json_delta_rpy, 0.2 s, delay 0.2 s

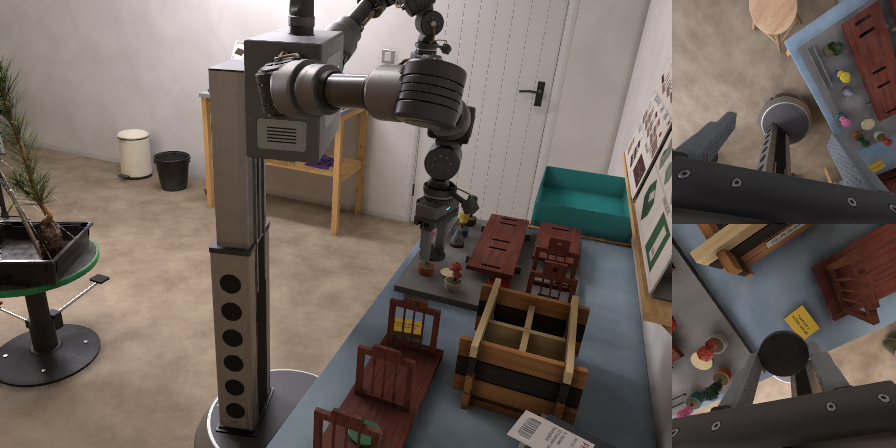R 411 -282 199, 0 0 -100, -51 -86 -1, 56. L 360 360 423, 0 0 -100, 50 -87 0, 110. Base. Camera 342 -1396 732, -12 91 -40, 99 15 4

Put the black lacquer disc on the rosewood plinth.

{"right": {"position": {"x": -10.9, "y": -44.6, "z": -5.7}, "grip": 0.42}}
